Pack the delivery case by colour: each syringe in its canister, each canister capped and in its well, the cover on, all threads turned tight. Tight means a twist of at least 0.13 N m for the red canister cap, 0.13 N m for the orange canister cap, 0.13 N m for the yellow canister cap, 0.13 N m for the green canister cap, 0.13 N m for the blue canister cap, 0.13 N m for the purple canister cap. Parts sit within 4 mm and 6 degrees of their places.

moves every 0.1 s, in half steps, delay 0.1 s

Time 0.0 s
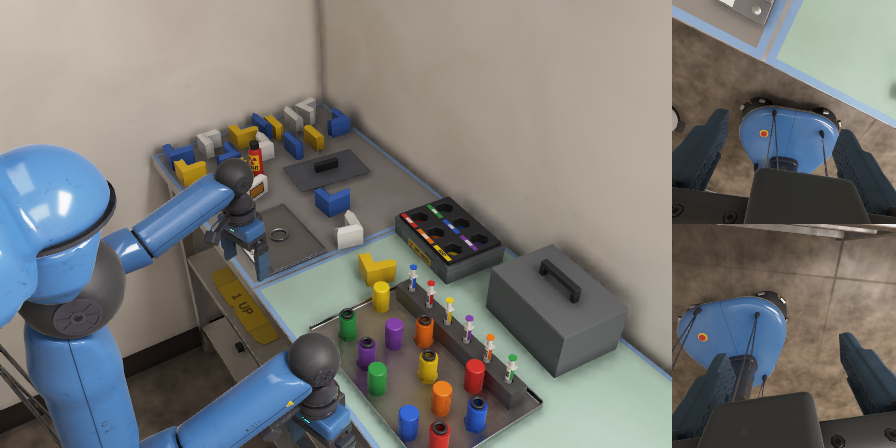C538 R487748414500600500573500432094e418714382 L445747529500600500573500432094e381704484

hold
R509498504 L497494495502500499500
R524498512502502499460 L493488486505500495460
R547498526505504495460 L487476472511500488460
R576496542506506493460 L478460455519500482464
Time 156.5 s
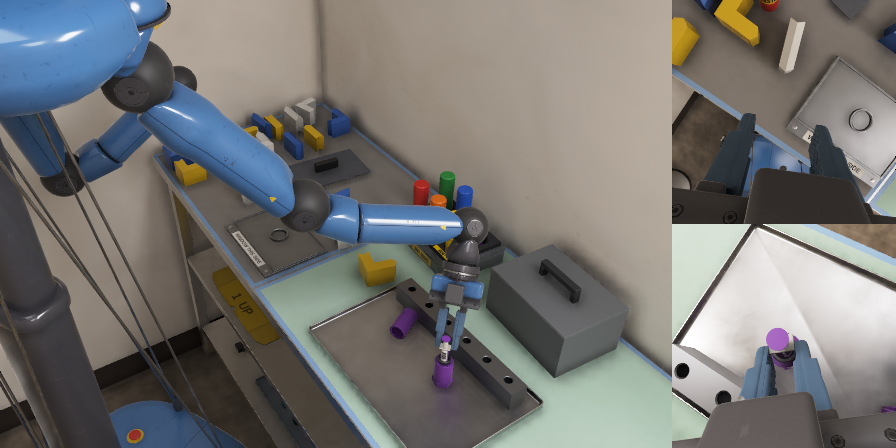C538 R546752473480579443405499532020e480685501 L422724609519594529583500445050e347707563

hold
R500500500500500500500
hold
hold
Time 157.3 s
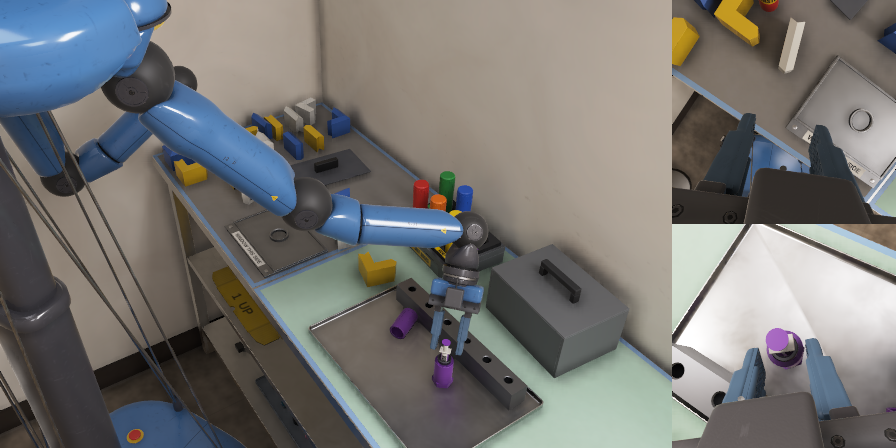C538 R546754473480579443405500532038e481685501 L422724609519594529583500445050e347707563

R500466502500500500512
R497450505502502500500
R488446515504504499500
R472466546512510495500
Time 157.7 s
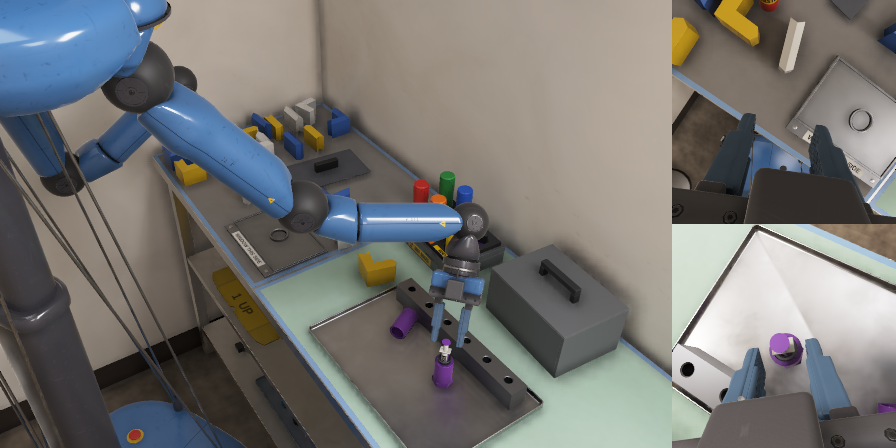C538 R545748474480580443406500533038e479687501 L422724609519594529583500445050e347707563

R454494577518516492500
R447520594523520491500
R446540598525522490500
R450554590523520489500
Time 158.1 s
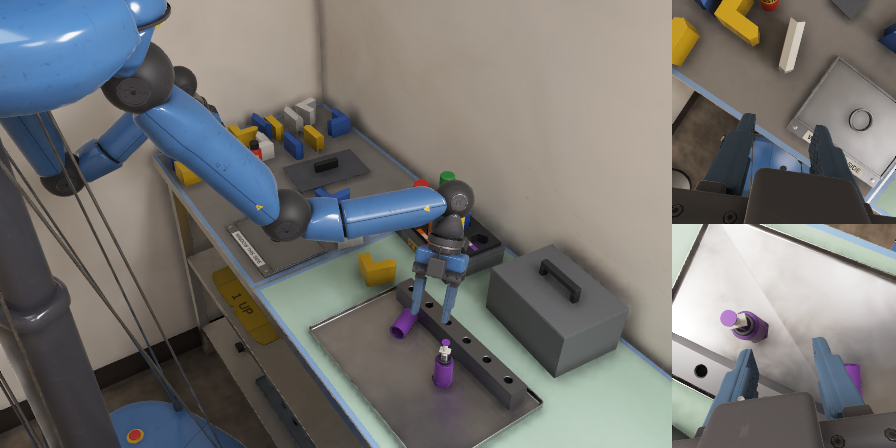C538 R539744486480586454409500541050e470693503 L422724609519594529583500445050e347707563

R456562574519516490500
R472554544512510495500
R489538520505504497500
R498520508502502499500
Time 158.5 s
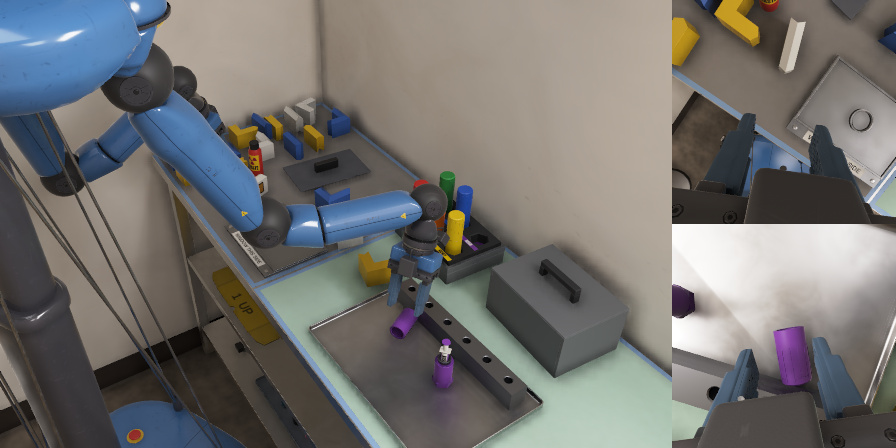C538 R528757504481594470415500553050e461698505 L422724609519594529583500445050e347707563

hold
R500500500
hold
hold
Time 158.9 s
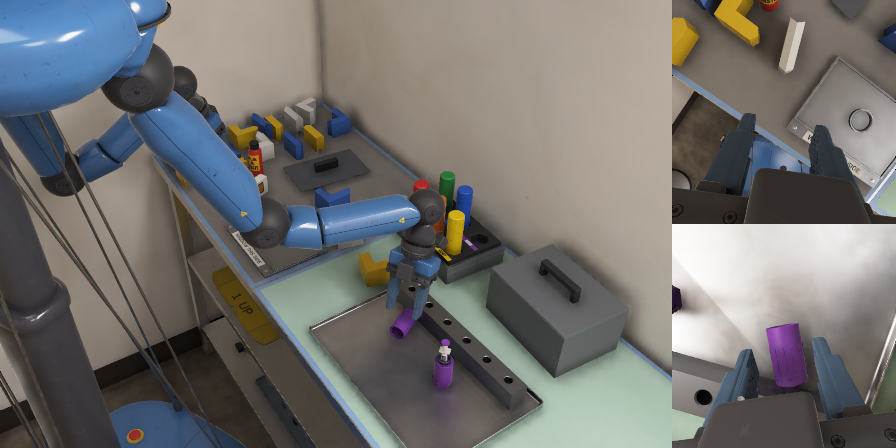C538 R528760505482594472416500553050e461698505 L422724609519594529583500444050e347707563

hold
hold
hold
R500512500
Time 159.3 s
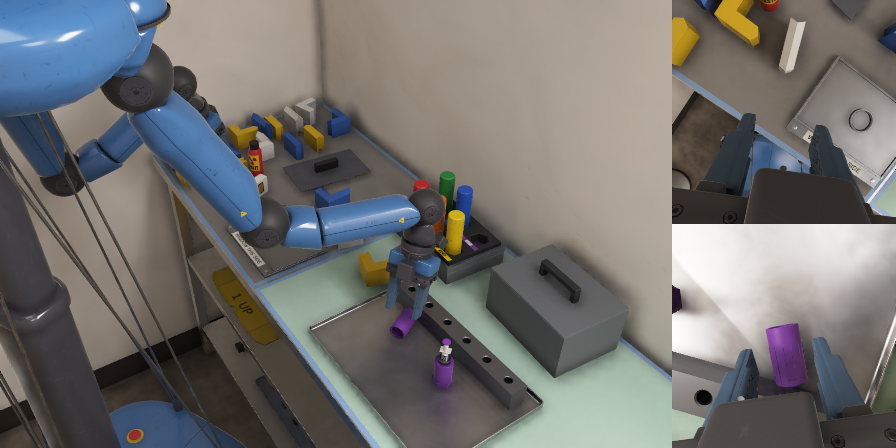C538 R528759505482594472415500553050e461698505 L422724609519594529583500445050e347707563

R500526500
R500540500
R500548500498502500476
R500542500
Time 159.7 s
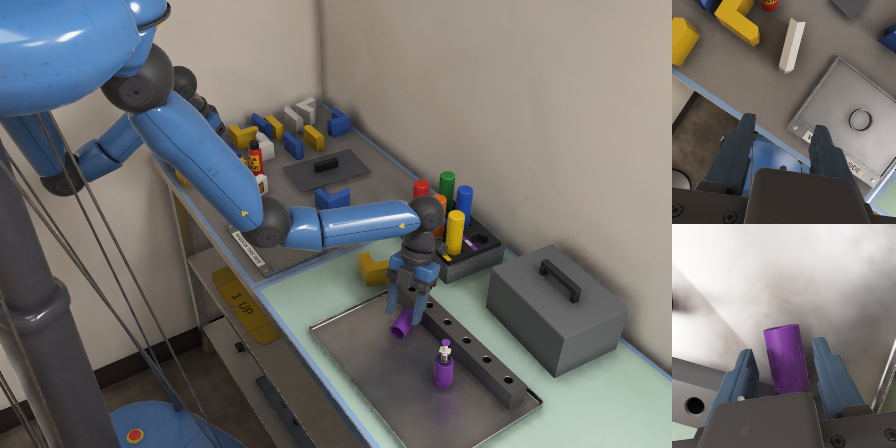C538 R528764505482594472415500553050e461698505 L422724609519594529583500445050e347707563

R500528500
R500514500
hold
hold
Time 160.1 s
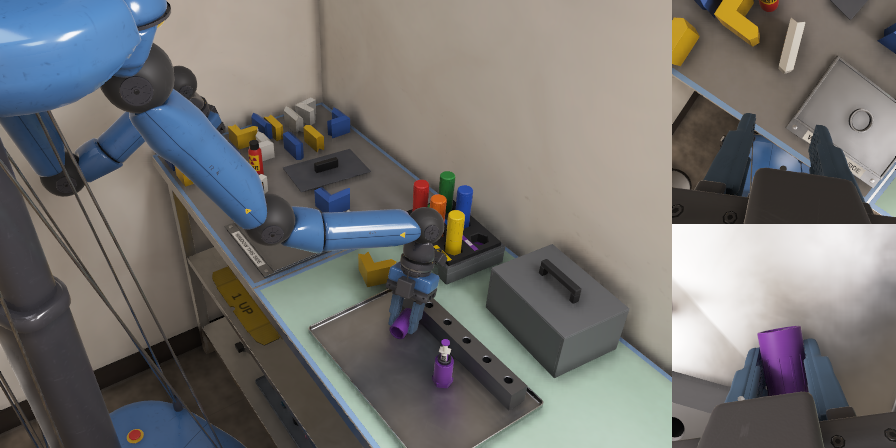C538 R528771505481594471416500554035e463697506 L422724609519594529583500444050e347707563

hold
hold
hold
hold
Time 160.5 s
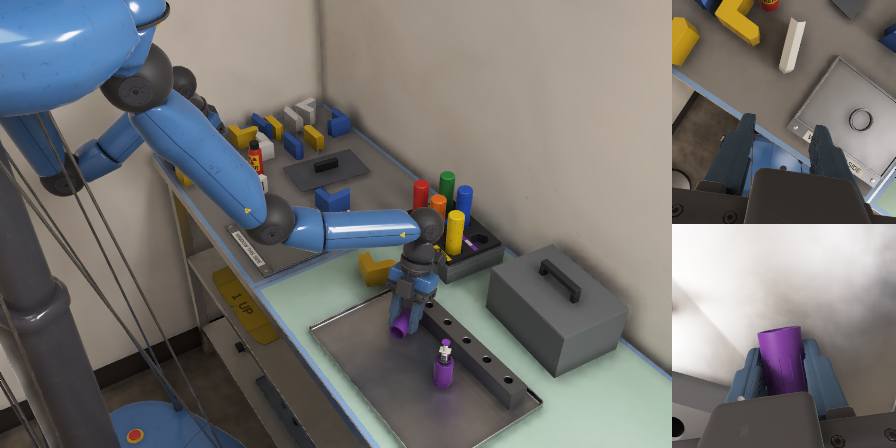C538 R528771505481594471416500554035e463697506 L422724609519594529583500444050e347707563

R500494500505498497500
R500482502514498493500
R502470500534498480500
R504466501552498468500
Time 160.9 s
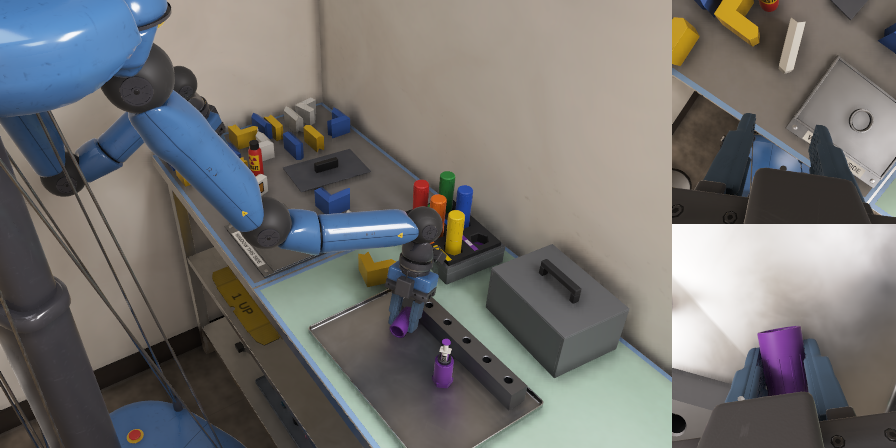C538 R528770506484596475416500554035e460699504 L422724609519594529583500445050e347707563

R502472490569498458500
R502478476578496452500
R505482466583496451500
R506486460583496451500
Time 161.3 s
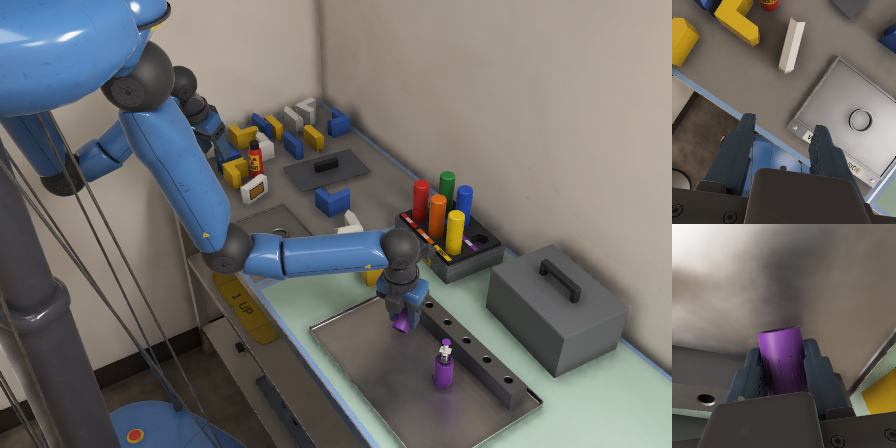C538 R529764503513596524414499551035e441706495 L422724609519594529583500444050e347707563

R506490460578498454500
R506490462572498459500
R504488468558498465500
R502488478539498477500
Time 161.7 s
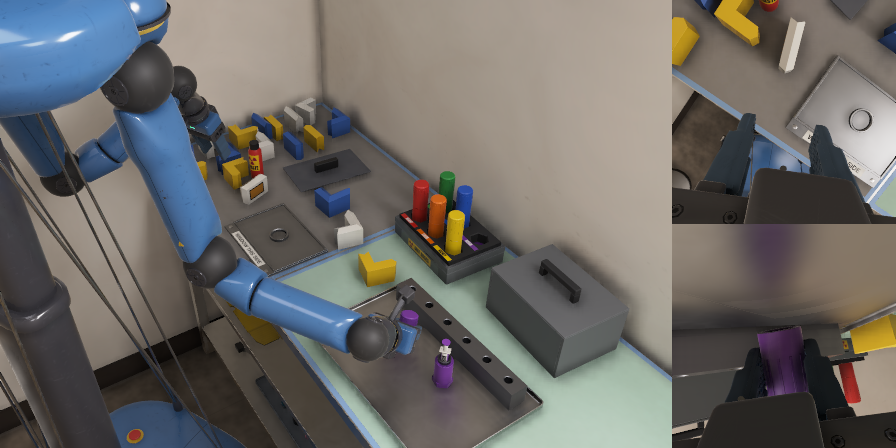C538 R530762495540556572413499549035e438706487 L422724609519594529583500445050e347707563

R501490490521498489500
R501494496507500496500
hold
hold
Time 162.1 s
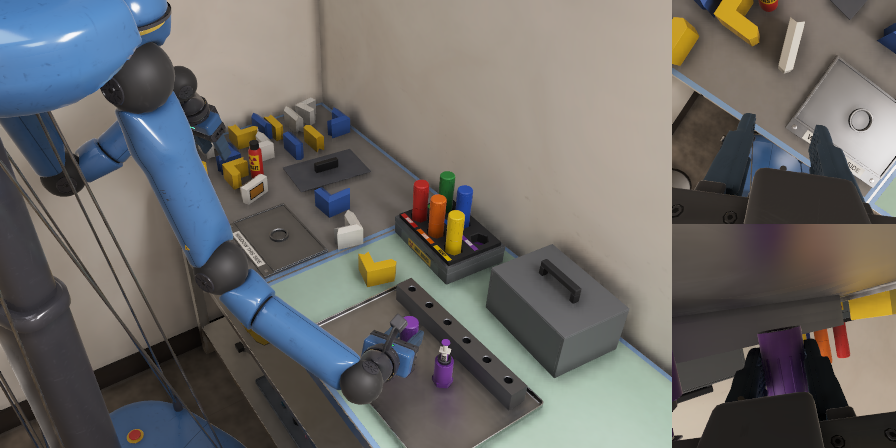C538 R530760491545536582412499548035e443704482 L422724609519594529583500445050e347707563

hold
hold
R498508500502500499500
R498518500503500497500
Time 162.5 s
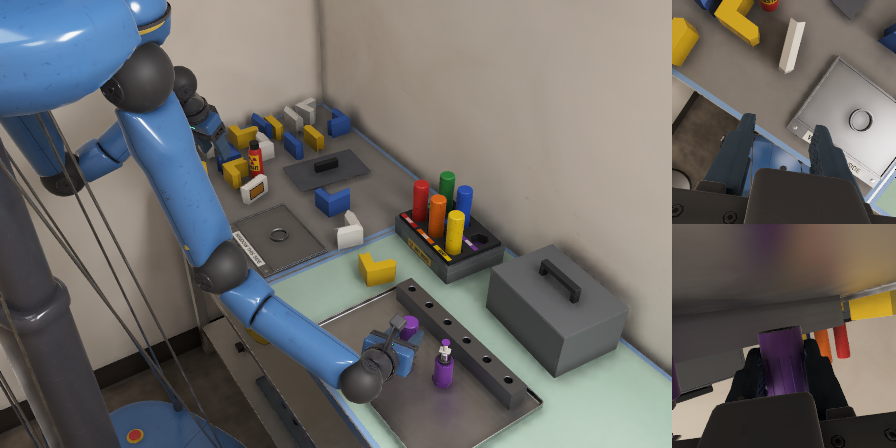C538 R530760491545537581412500548035e442705482 L422724609519594529583500444050e347707563

R500526500
R500528500
R500522500
R498514500
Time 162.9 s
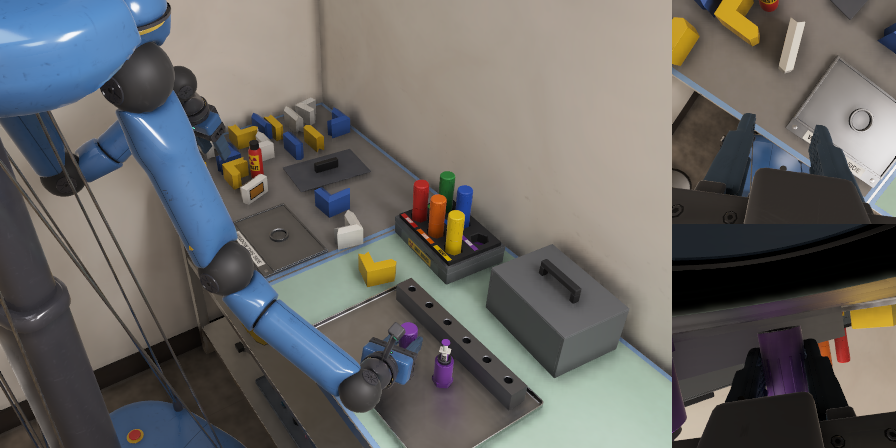C538 R530766492545535582412500548035e446703480 L422724609519594529583500444050e347707563

hold
R500500500
hold
R500500500
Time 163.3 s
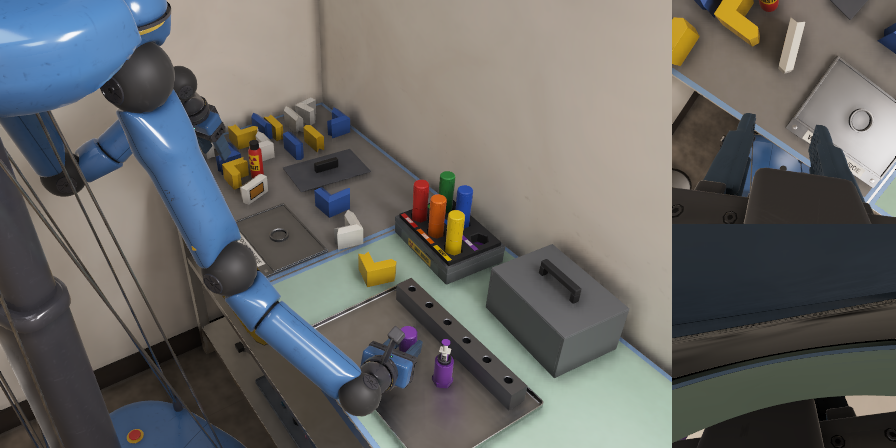C538 R530768492545535582412500548035e447703479 L422724609519594529583500445050e347707563

R500500500500500500515
hold
hold
hold
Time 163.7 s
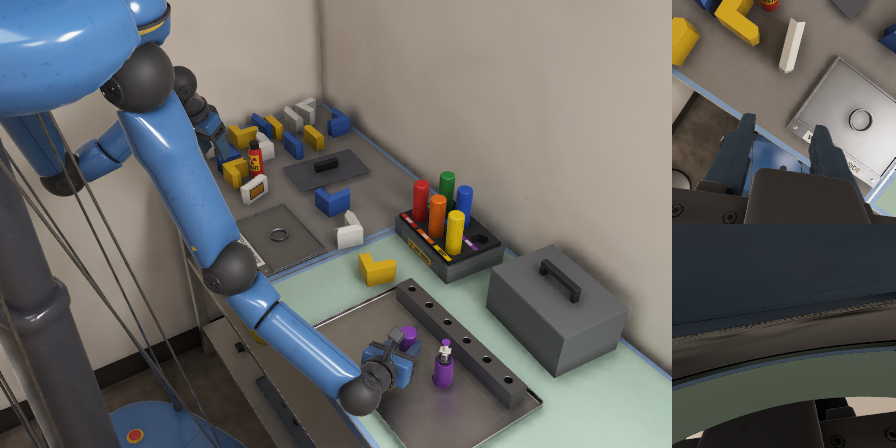C538 R530768492545535582412500548035e447703479 L422724609519594529583500445050e347707563

hold
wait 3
R500498500
R500484500
R498468500
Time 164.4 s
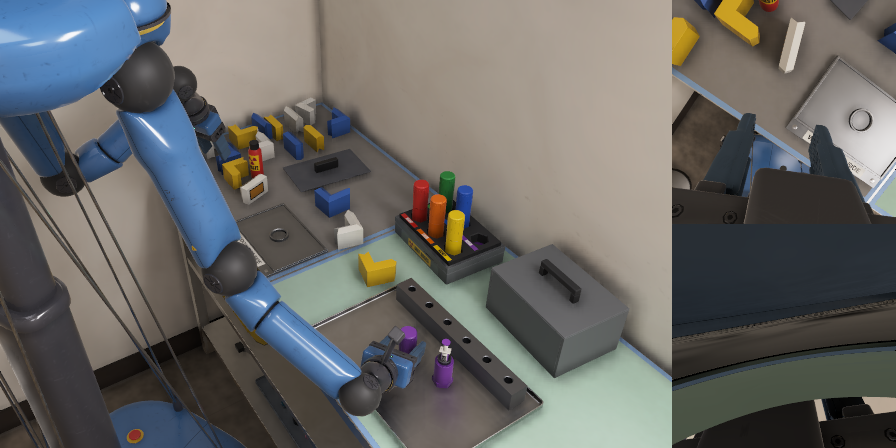C538 R530767491545535582413500548050e447703479 L422724609519594529583500445050e347707563

R498450501497498503500
R498440501488492505500
R496452501467478514500
R496472499447466522500
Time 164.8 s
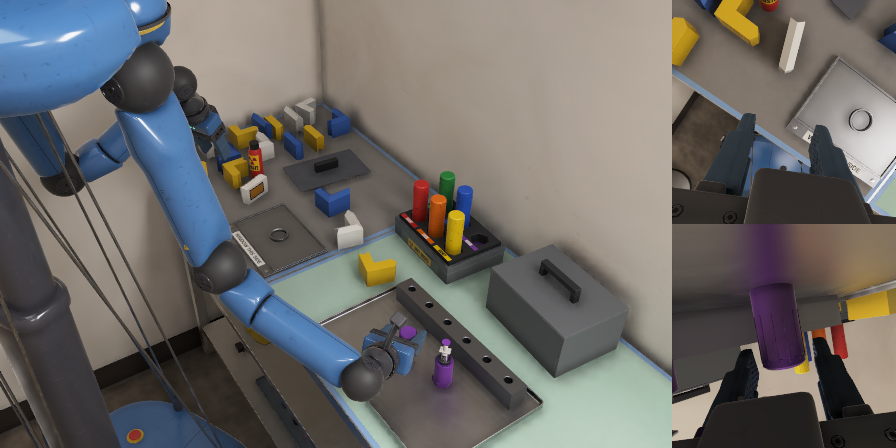C538 R530757492542540581411501546050e442705483 L422724609519594529583500445050e347707563

R497480497432458524500
R497480497427456520500
R500482498433462514500
R502490500440466507500
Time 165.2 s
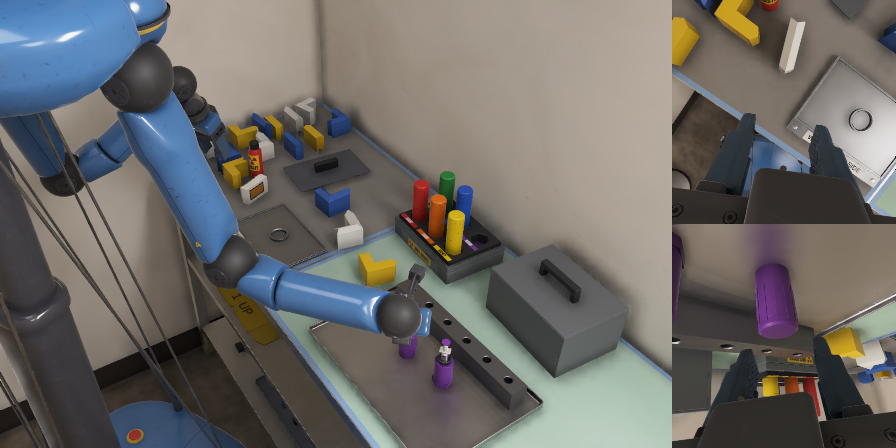C538 R529752491515575565402501522050e448703485 L422724609519594529583500445050e347707563

R499504498437464503500
R500514494435462498500
R500514494448470495500
R500512494466480495500
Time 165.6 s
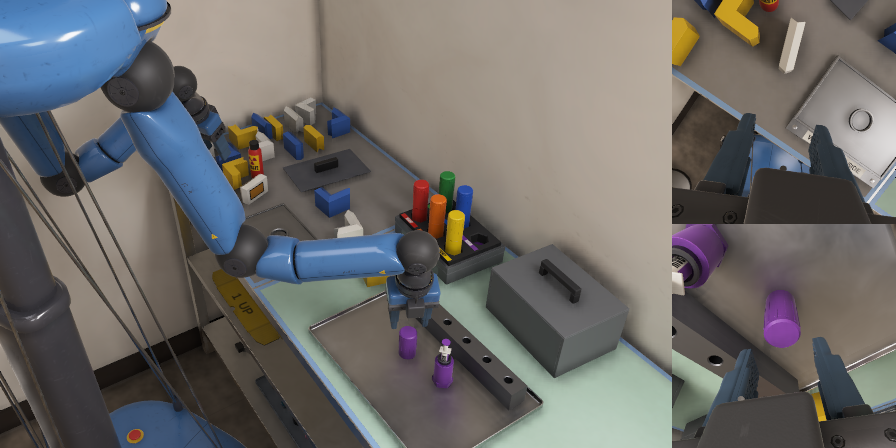C538 R529752491499599517401500490050e451703492 L422724609519594529583500445050e347707563

R499506496484490498500
R500502498
hold
R500500500500500500500
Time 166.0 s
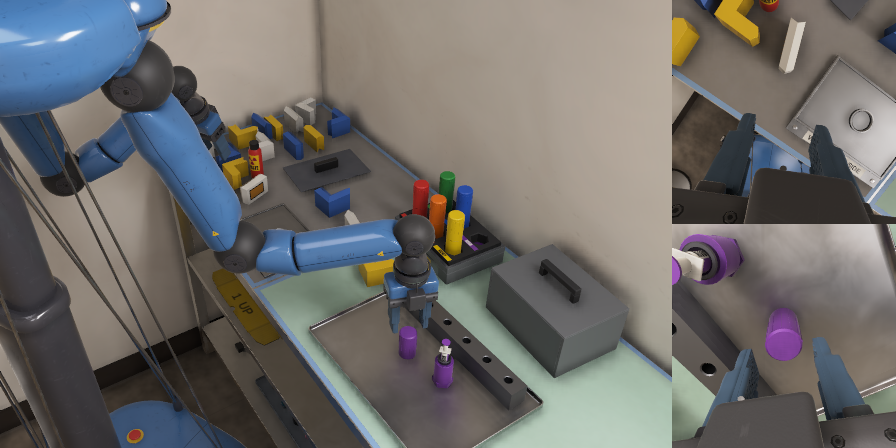C538 R529754490500600501402500480050e450703494 L422724609519594529583500445050e347707563

R500500500
R500510500
R500524500498502500500
R498542501
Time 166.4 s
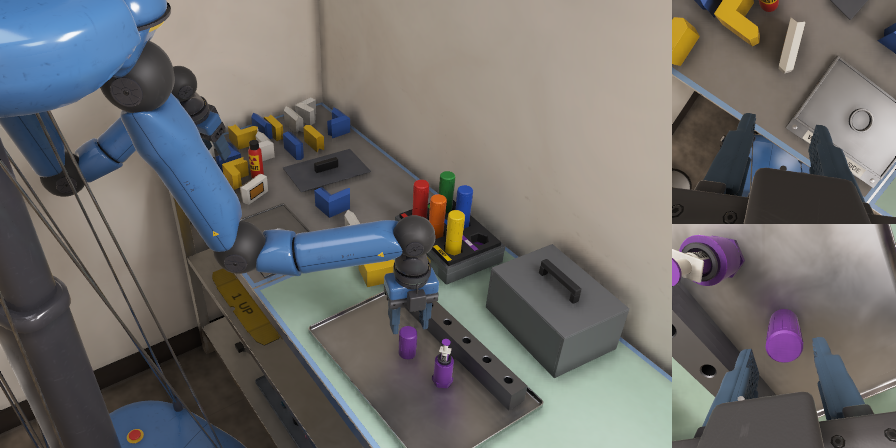C538 R529755490500600501402500480050e450703494 L422724609519594529583500445050e347707563

R500552502500500500476
R500544500
R500528500
R500512500
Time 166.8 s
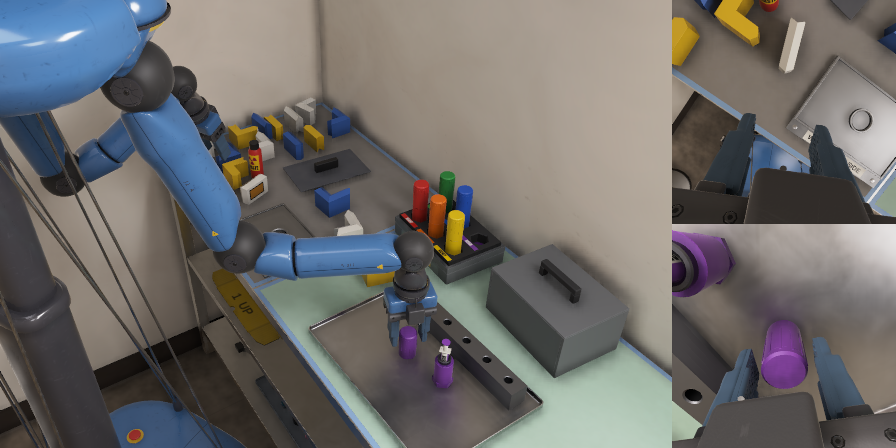C538 R529764490500600500402500481050e450704494 L422724609519594529583500445050e347707563

hold
hold
hold
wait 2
R500486500
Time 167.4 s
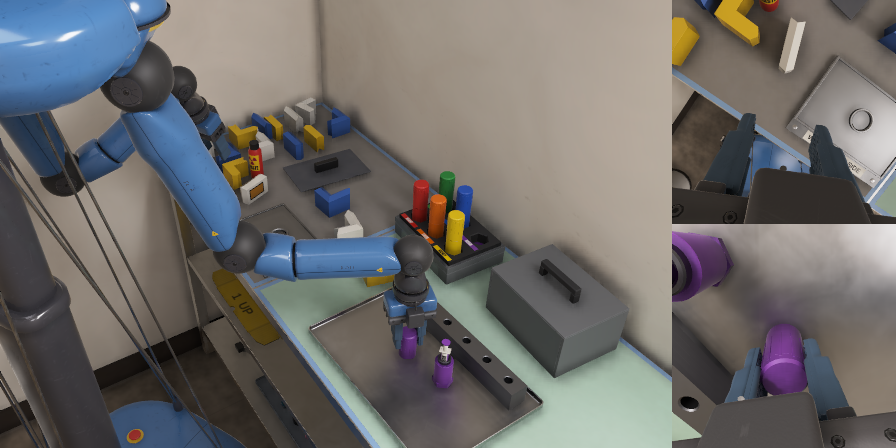C538 R529766490500600500402500481035e450703494 L422724609519594529583500445050e347707563

R500470500
R500450500500494500500
R498438500500482500500
R500438500500460500500
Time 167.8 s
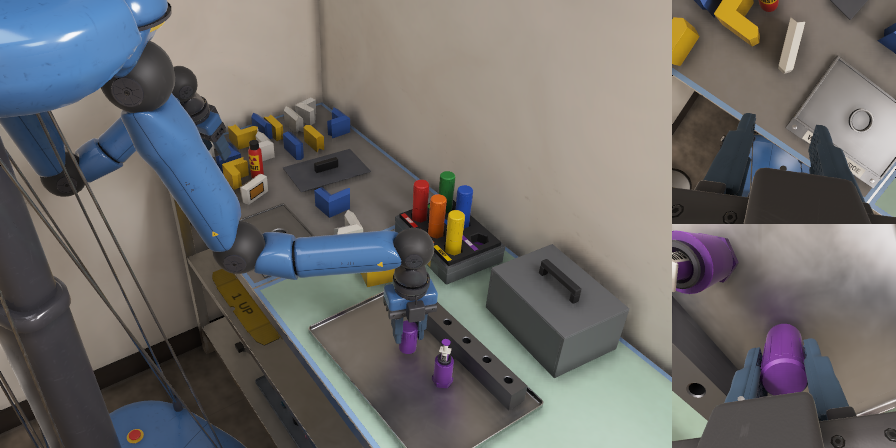C538 R529760490500600500402500479035e449704494 L422724609519594529583500445050e347707563

R500446500500440500500
R500450498500422500500
R503452497500412500500
R508456492500406500500
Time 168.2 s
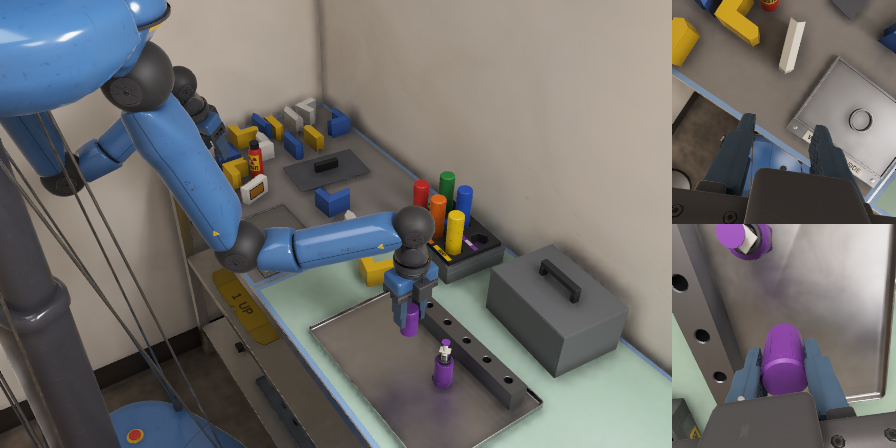C538 R529748490500600500420500440035e450703494 L422724609519594529583500445050e347707563

R512460486500404500500
R515466481500404500500
R519472476498402500500
R524476471498402500500
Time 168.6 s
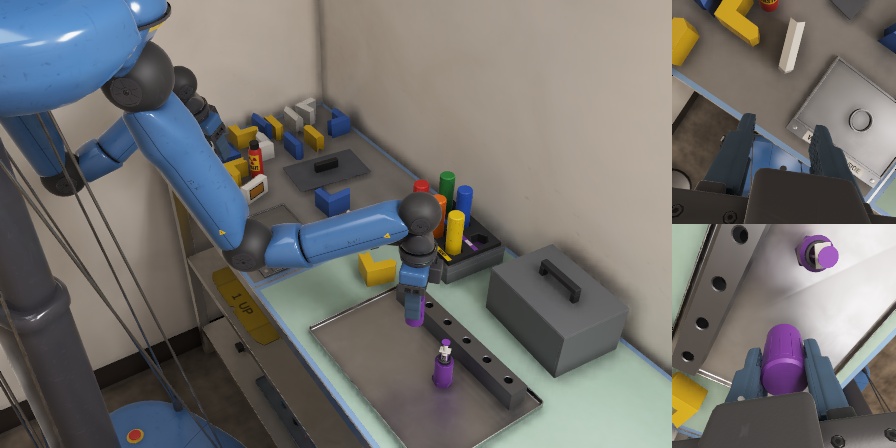C538 R532739487500600500480501402035e455702493 L422724609519594529583500445050e347707563

R527478468500404500500
R530480464500404500500
R530484462498402500500
R530486462498404500500
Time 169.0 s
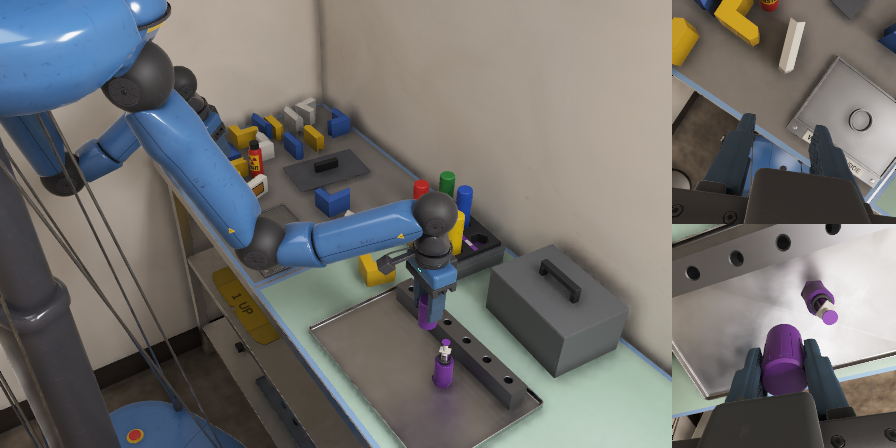C538 R538735480500600500552500414035e461698490 L422724609519594529583500444050e347707563

R527490466500406500500
R522496471500412500500
R516504477500420500500
R509508490500440498500
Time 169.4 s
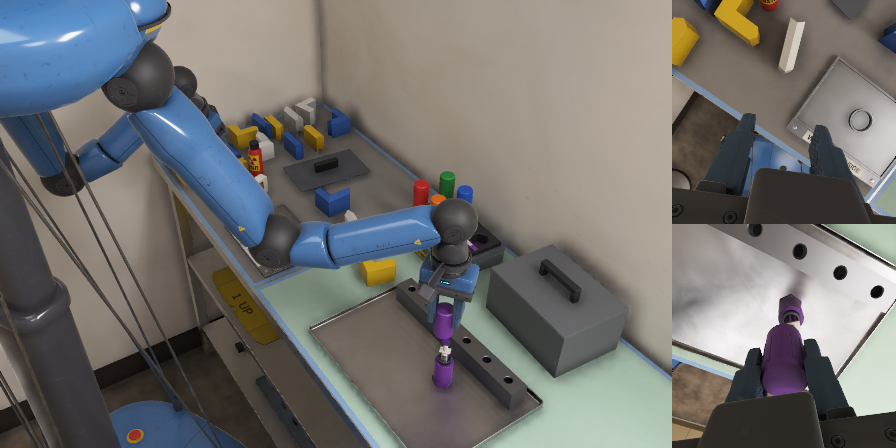C538 R544733473500600500595500469035e468694487 L422724609519594529583500444050e347707563

R502512499500462498500
R500508500498482500500
R498500500498494500500
hold
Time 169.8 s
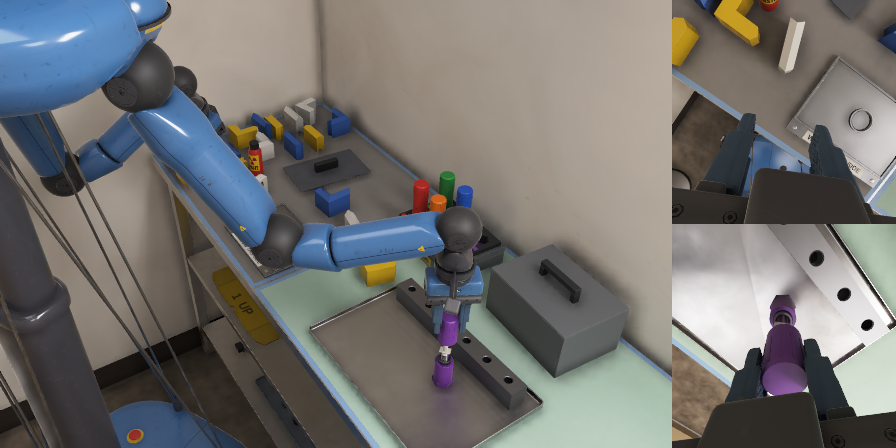C538 R545736471500600500600500501035e468694486 L422724609519594529583500445050e347707563

hold
R498498500502484500500
R498498501500464500500
R500498500498438500500
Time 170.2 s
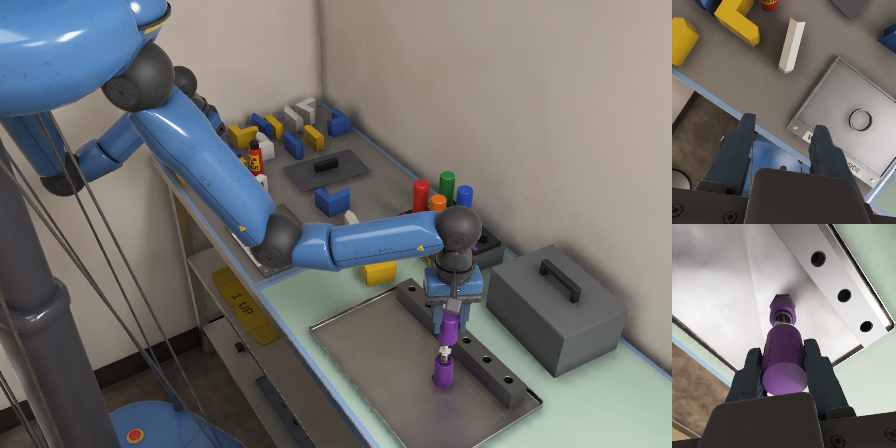C538 R545736471500600500600500507035e468694486 L422724609519594529583500445050e347707563

R500498500498414501500
R498498500498402500500
R498498501500404500500
R498498500500426500500
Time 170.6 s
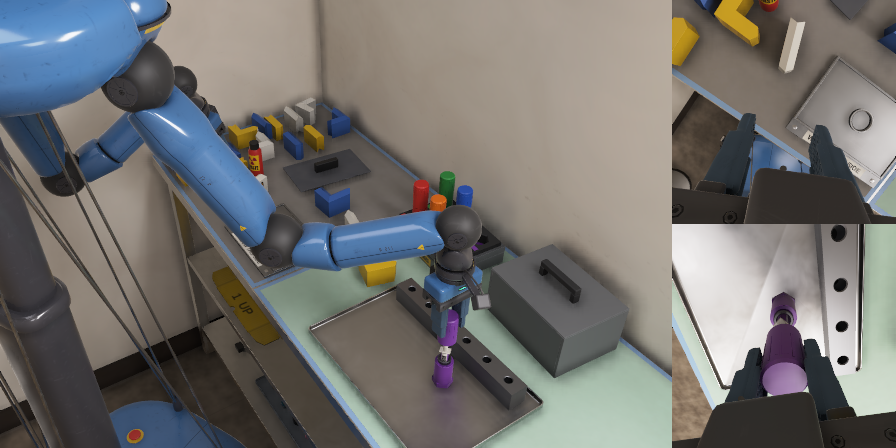C538 R545736471501600499579500562035e468694487 L422724609519594529583500445050e347707563

R500498500500454500500
R498498500500478500500
hold
hold
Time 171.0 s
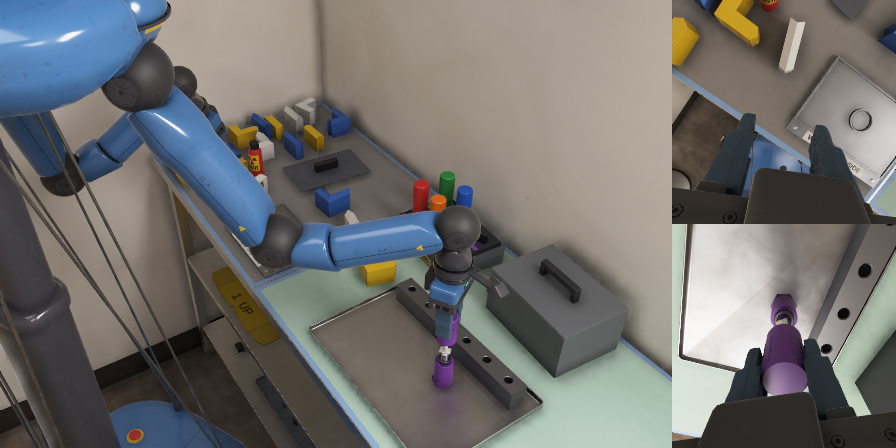C538 R545736471501600499549500587035e468694487 L422724609519594529583500445050e347707563

R500498500
R500500500
R500510500500500498500
R500522502
R500536502499500498500
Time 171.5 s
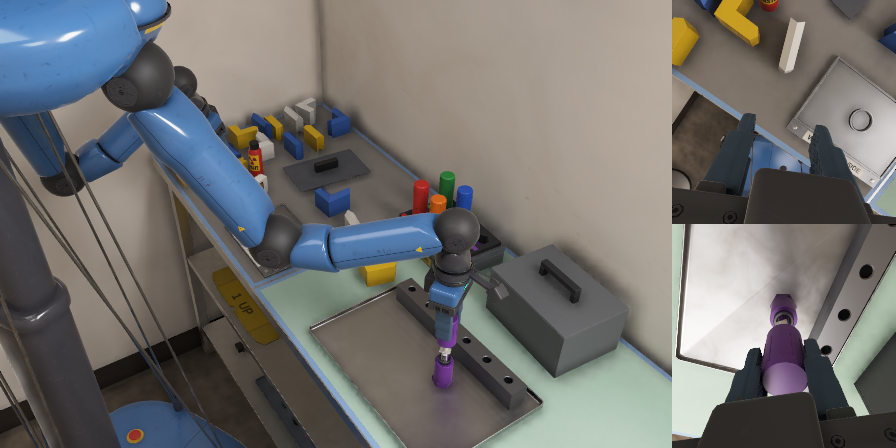C538 R545738471501600500548500587035e467694487 L422724609519594529583500445050e347707563

R500544500
R500540500
R500532500
R498524500
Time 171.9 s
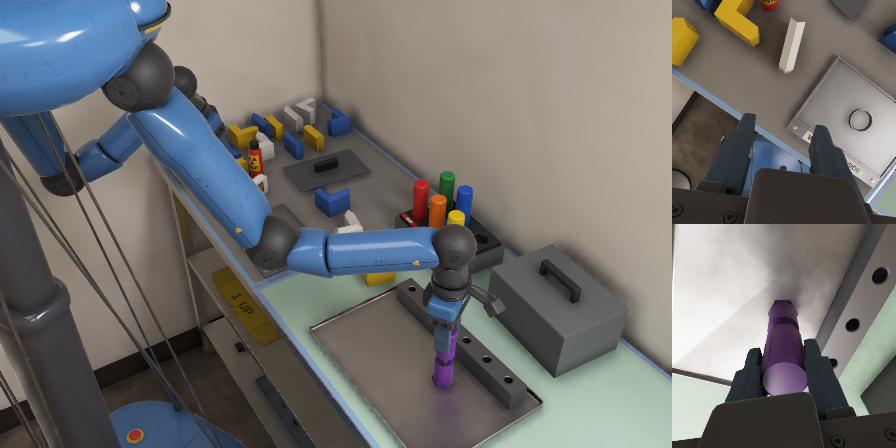C538 R545747471502600499548500587035e466695487 L422724609519594529583500445050e347707563

R498518500500502500500
R500508500500514500500
R500504500500532498500
R500504500500560498500
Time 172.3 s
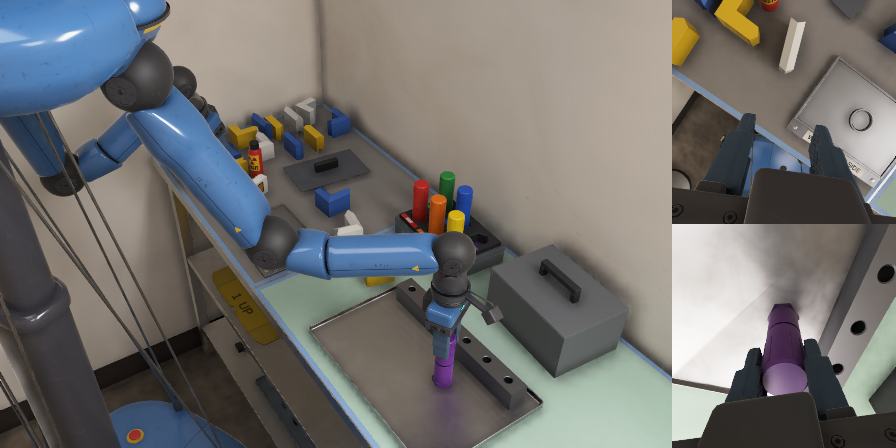C538 R545750471502600499552500585035e466695487 L422724609519594529583500444050e347707563

R500504500500586500500
R500504500500600500500
R500504502500606500500
R500504502500608500500
